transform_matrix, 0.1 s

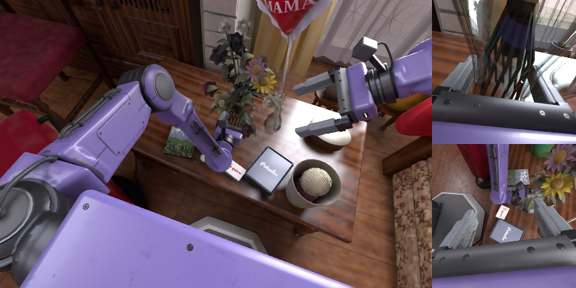R 437 -61 731, -11 74 -67, 97 23 9, 94. L 592 101 430, 99 -4 -14, -4 -100 -1, 86. Camera 111 21 1099, 45 15 -88, 33 -95 0
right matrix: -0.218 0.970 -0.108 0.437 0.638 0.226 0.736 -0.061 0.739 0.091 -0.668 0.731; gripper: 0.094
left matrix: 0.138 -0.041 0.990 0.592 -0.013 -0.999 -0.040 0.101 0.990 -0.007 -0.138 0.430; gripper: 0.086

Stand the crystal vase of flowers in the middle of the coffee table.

right matrix: -0.218 0.970 -0.108 0.437 0.638 0.225 0.736 -0.061 0.739 0.091 -0.668 0.731
left matrix: 0.138 -0.044 0.989 0.587 -0.014 -0.999 -0.042 0.101 0.990 -0.008 -0.139 0.431; gripper: 0.094
